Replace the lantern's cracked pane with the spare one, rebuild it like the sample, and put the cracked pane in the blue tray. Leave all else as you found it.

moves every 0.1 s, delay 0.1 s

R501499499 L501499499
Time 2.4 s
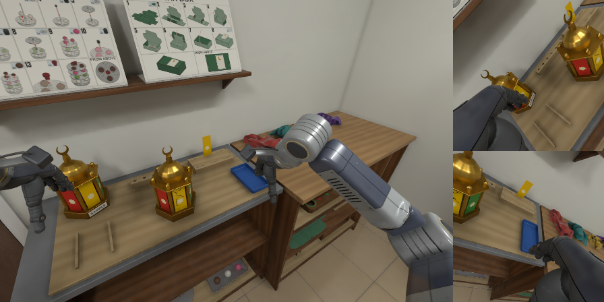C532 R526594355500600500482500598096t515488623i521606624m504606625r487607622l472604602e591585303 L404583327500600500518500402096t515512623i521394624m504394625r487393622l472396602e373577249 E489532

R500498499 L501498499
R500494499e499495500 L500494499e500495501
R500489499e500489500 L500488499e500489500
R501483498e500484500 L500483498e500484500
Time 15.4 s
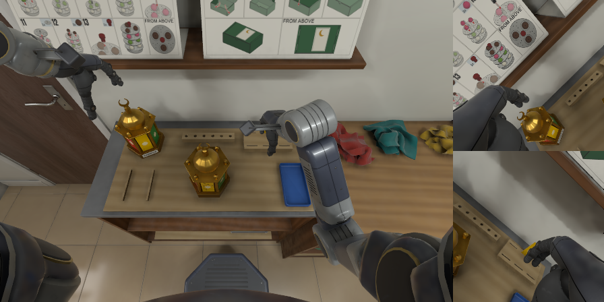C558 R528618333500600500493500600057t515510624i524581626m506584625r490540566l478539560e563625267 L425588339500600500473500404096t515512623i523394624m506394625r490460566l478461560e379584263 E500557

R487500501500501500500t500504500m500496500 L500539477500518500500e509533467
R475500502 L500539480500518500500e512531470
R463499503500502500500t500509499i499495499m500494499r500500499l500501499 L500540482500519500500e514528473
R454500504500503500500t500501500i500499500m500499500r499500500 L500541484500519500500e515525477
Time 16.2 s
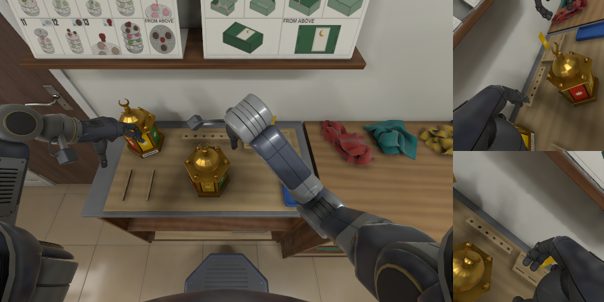C558 R498619337501600500498500600048t515516624i524578625m506578625r490540566l479539560e551617284 L424625325501600500427500432096t515512623i523394624m506394625r490460566l478461560e391607241 E500557

R461508503501502500500 L501539496500516501500
R472507502501502500500 L501529498500512500500
R484505501 L501518498500508500500e500500502
R494502499 L502508498
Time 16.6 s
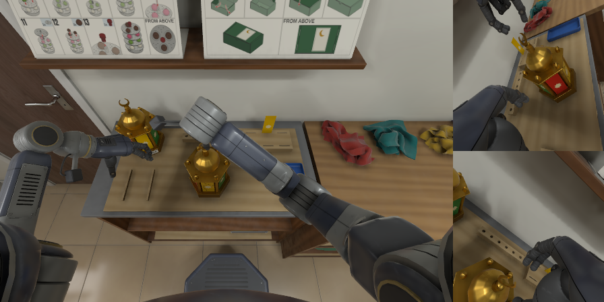C558 R482622339501600500501500600048t515515624i524578625m506578625r490540566l479539560e543614288 L424640324501600500414500449096t515512623i523394624m506394625r490460566l478461560e394609241 E500557

R500500498500500501500
hold
hold
L500499499500501500500
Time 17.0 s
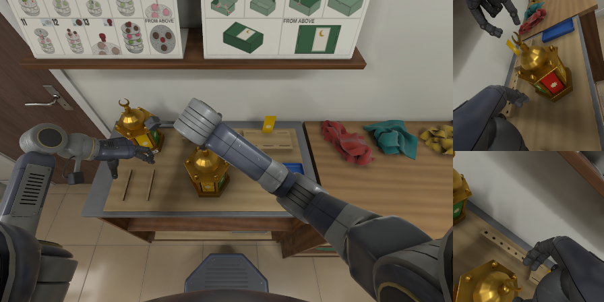C558 R481623339500600500501500600048t515515624i524578625m506578625r490540566l479539560e543614288 L424641324500600500413500451096t515512623i523394624m506394625r490460566l478461560e393609241 E500557

hold
R500502499t500505500i500495500m500495500
R499507499
R499515498t500505500i500495500m500495500
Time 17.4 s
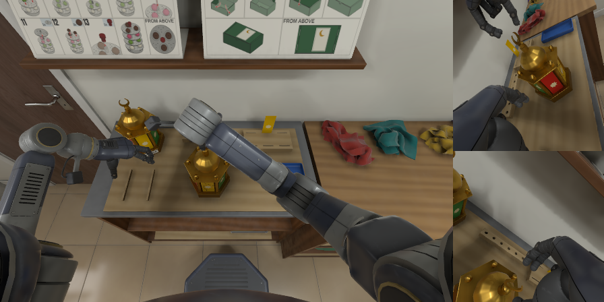C558 R481623339500600500501500600047t515516624i524577625m506577625r490540566l479539560e543614288 L424641324500600500413500451096t515512623i523394624m506394625r490460566l478461560e393609241 E500557

R500523498t500504500i500495500m500495500
R501528498t500504500i500495500m500495500
R502531499t500504500i500495500m500495500
R502527499t500504500i500495500m500495500e507507491
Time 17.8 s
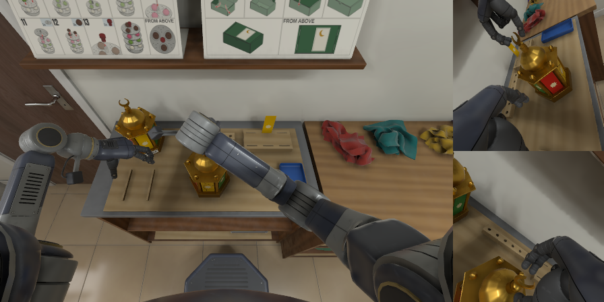C558 R480634338500600500501500600032t515523624i524570625m506570625r490540566l479539560e545618282 L424641324500600499413500451096t515512623i523394624m506394625r490460566l478461560e393609241 E500557

R501518499t500504500i500495500m500495500
R501509499t500504500i500495500m500495500
Rt500504500i500495500m500495500
Rt500505500i500495500m500495500 L501499499
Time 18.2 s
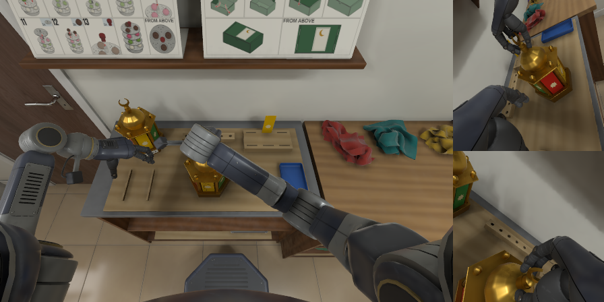C558 R481641339500600500501500600022t515527624i524564626m506564625r490540566l479539560e547619280 L424641324500600499413500451096t515512623i523394624m506394625r490460566l478461560e393609241 E500557

Rt500505500i500495500m500495500
Rt499500500i500494500m500499500
R501500499t500504499i500498499m500498499
Rt500512497i499496498m500495498r500500498l500500498
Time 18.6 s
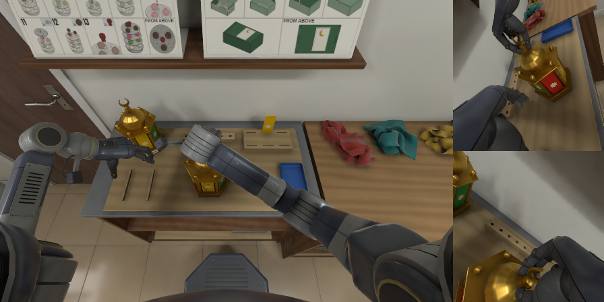C558 R481641339500600500501500600017t515529625i524559626m506561626r490540566l479539560e547619280 L424641324500600499413500451096t515512623i523394624m506394625r490460566l478461560e393609241 E500557

Rt501519494i498494497m500492496r500500497l500500497
Rt501515496i499494498m500493497l501500497
Rt501513496i499494498r500500497l501501497
Rr500500497
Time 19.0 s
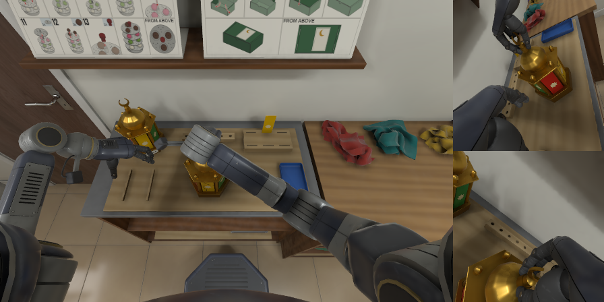C558 R481641339500600500501500600014t516531624i524559625m507560625r490540564l479539557e547619280 L424641324500600499413500451096t515512623i523394624m506394625r490460566l478461560e393609241 E500557

R501499499r500500497l500500498
R501495499r500500497l500500498
R501488499
R501483499r500501497l500501498
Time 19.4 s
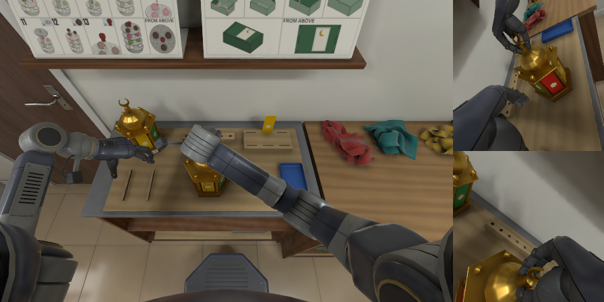C558 R481640338500600500501500600014t516530624i524559625m507560625r490540560l479540554e546619281 L424641324500600499413500451096t515512623i523394624m506394625r490460566l478461560e393609241 E500557

R501482499
R501485499
R501492498t501515496i498493498m499492497r500501498l500501498
Rt501517495i498492497m499491496
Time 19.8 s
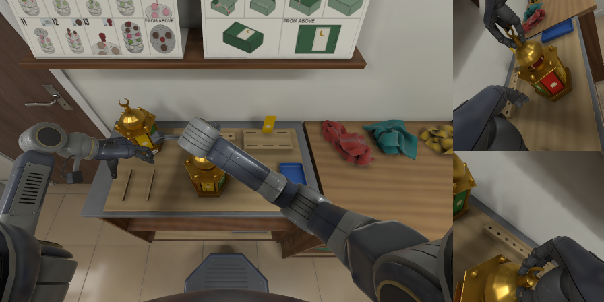C558 R481634339500600500501500600014t516530624i524559625m507560625r490541558l479540552e545617283 L424641324500600499413500451096t515512623i523394624m506394625r490460566l478461560e393609241 E500557

Rt502518494i498491497
Rr499502499l500501500
R505499500500499500500t502518494
R510499501500498500500
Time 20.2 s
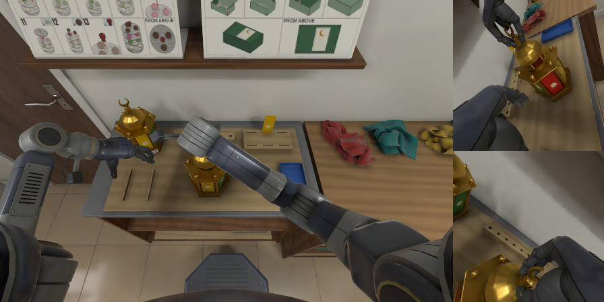C558 R481634338500600500501500600014t516531624i523559625m506560625r490542556l478542551e546617283 L424641324500600499413500451096t515512623i523394624m506394625r490460566l478461560e393609241 E500557

R521499504500495500500
R533499507501492500500
R544499509501489500500
R549499510500487500500
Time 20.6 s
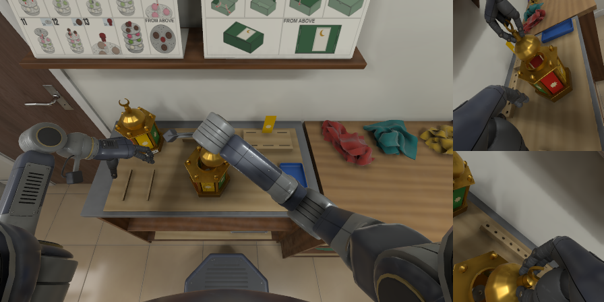C558 R491634341500600500492500600014t516531624i523559625m506560625r490543556l478542551e554621277 L424641324500600499413500451096t515512623i523394624m506394625r490460566l478461560e393609241 E500557

R552499511500487500500e526507480 L505499499
R552499511500487500500 L510499501
R549503511501487500500 L521500503
R544511510501486500500 L533501506
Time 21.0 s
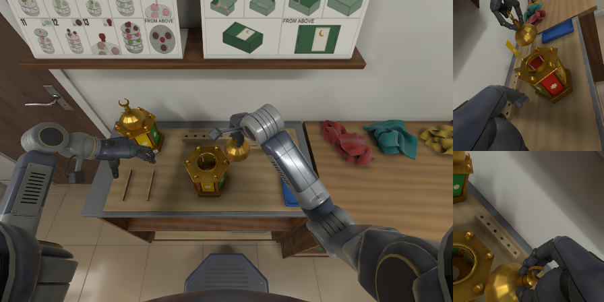C558 R513634346500600500472500596014t516531624i523559625m506560625r490543556l478542551e563624268 L427641325500600499413500451096t515512623i523394624m506394625r490460566l478461560e394610242 E500557

R534523507500485500500 L543501507
R520537503500485499500 L550500508
R509546501501486499500 L552500509e507504524
R503550499501486500500 L552501509501500500500e507502527
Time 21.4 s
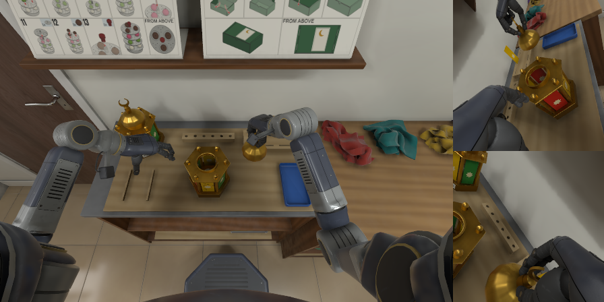C558 R524644349500600501454499589014t516531624i523559625m506560625r490543556l478542551e564626262 L443641328500600499413500451096t515512623i523394624m506394625r490460566l478461560e396612248 E500557

R501551499501487500500 L551502510
R500550498501487500500 L551503510
R500544498501488500500 L547507511
R501535499500491500500 L541513513
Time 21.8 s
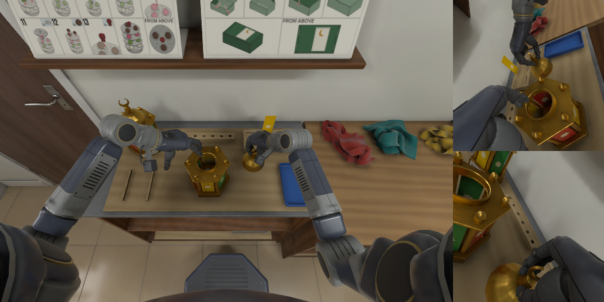C558 R525666349500600501438499578014t516531624i523559625m506560625r490543556l478542551e563628256 L466642332500600500413500451096t515512623i523394624m506394625r490460566l478461560e401613261 E500557

R501524499500494500500 L532515512
R500514499 L520511509
R499509498 L509506504
R499507498 L502502500
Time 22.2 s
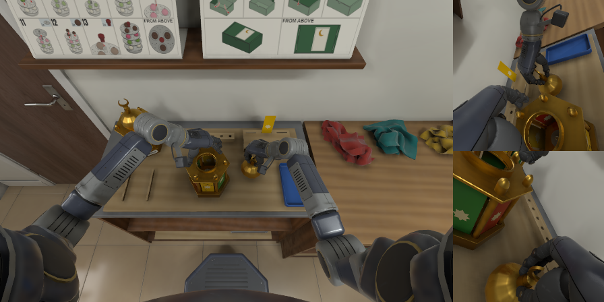C558 R525678349499600501430499572014t516531624i523559625m506560625r490543556l478542551e563627256 L480648337500600499413499451096t515512623i523394624m506394625r490460566l478461560e407614270 E500557

R499505498 L500500499
hold
hold
hold
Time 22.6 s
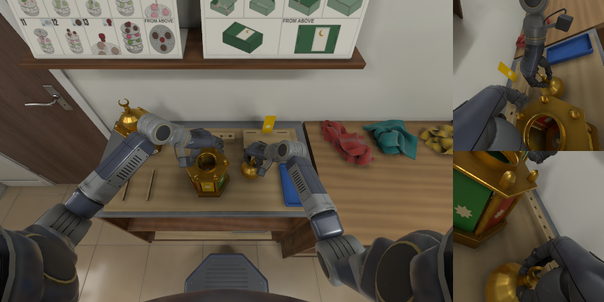C558 R525681349499600501430499572014t516531624i523559625m506560625r490543556l478542551e563628256 L481649338500600500413500451096t515512623i523394624m506394625r490460566l478461560e407614270 E500557

Rt501518494
hold
L500499498
hold
L500499498
hold
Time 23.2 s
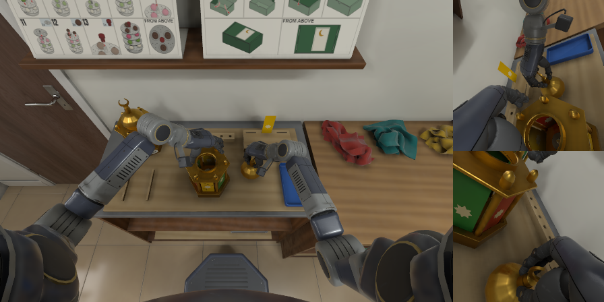C558 R525681349499600501430499572014t515531624i523559625m506560625r490543556l478542551e563628256 L481648338500600500413500451096t515512623i523394624m506394625r490460566l478461560e407614270 E500557

hold
R500500499t501513496i499493498m500493497 L500504499t500496501i501507501m500504500
Rt500505499i500498499m500497499 L499508499t500495501i501508501m500505500e499500500
Rt500499500i500501500m500501500 L499514499i500507501m500505500e500501498
Rt500498500i500502500m500502500 L499518500t500493500i500505500m500505500
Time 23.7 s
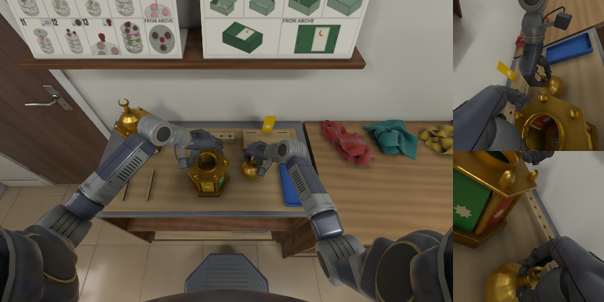C558 R525681349499600501430499572015t515530624i524559625m506561626r490543556l478542551e563627256 L480651338500600500413500451093t515508624i524402625m506398625r490460566l478461560e407614269 E500557

Rt500497500i500503500m500503500 L500517499t500494500i500505500m500505500
Rt500496500i500504500m500504500 L501511499t500494500i500504500m500505500
Rt500489500i500513500m500512500r500498504l501498503 L500505499t500494500i500505500m500505500
R501498499t500488500i500516500m500515500r500499503l500499503 Lt500494500i500505500m500505500
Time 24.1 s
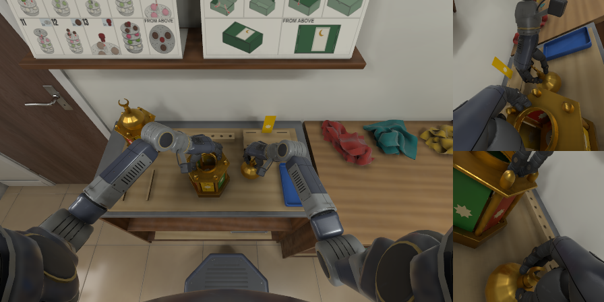C558 R525681349499600501430499572021t515527624i524562625m506564626r490543556l478542551e563628256 L480657338500600500413500451082t515502624i524407625m506403625r490460566l478461560e408616268 E500557

R501494499m500511500r500498507l500499504 Lt500497500m500505500
R500489499r500500504l500499502 Lt500499500i500499500m500505500
R500481499r500500504l501498504 Lm500505500
R500473499499500499500r500500502e506497506 Lm500505500
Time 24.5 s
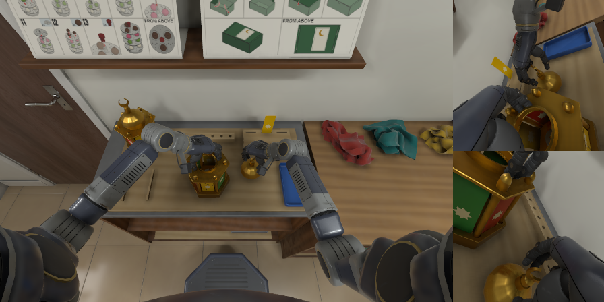C558 R525678349499600501430499572048t515516624i524578625m506578626r490541563l478540555e563628256 L480657338500600500413500451077t515500624i524408625m506408625r490460566l478461560e408616268 E500557

R500470499r500500502l501499503 Lt500490501i500504500m500503500
R500471500r500500502 Lt500476500i499512501m500510500r500499498l501499498
R501478500l500500502 Lt501462496i499518500m500516498r500500497
R500485499r500499501 Lt502461495i498520500m500519498r500500497l501500497
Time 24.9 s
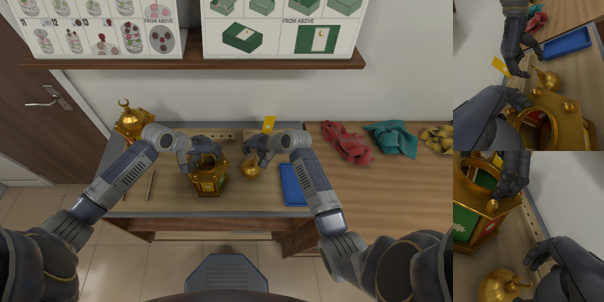C558 R525666349500600501430500572048t515515624i524578625m506578626r490541565l479539559e565627259 L480657338500600500413500451074t515497624i524409626m506408625r490459565l479461559e408616268 E500557

R500493499 Li498520499m500520497r500500497l501500497
L500499499r500500497
L500494499r500500497l500500498
L501488499t502462494r500500497l500500498
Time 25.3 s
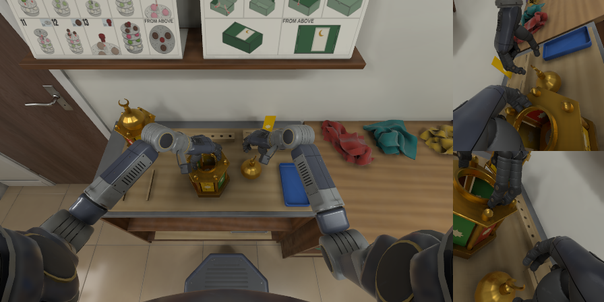C558 R525663349500600500430500572048t515515624i524578625m506578626r490540566l478539560e565626259 L480657338500600500413500451073t515497625i524409625m506409625r490460561l479461555e408616268 E500557

L501482499
L500478499r500499497l500499498
L500469499
L501460498
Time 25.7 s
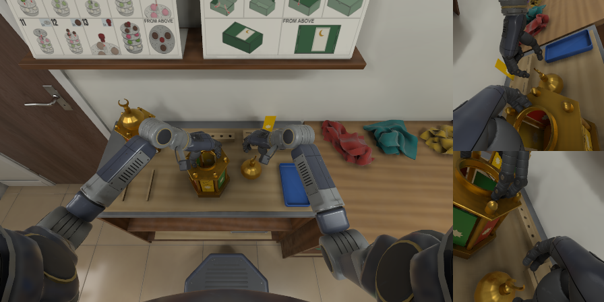C558 R525663349500600500430500572048t515515624i524578625m506578626r490540566l478539560e565626259 L480652338500600500413500451073t515497624i524409625m506409625r490460559l479460553e407614269 E500557

L501454499r499499499l500499499e491484520
L500453499e491481522
L500453499e493480522
L501455499r500499499l500499499e495480521
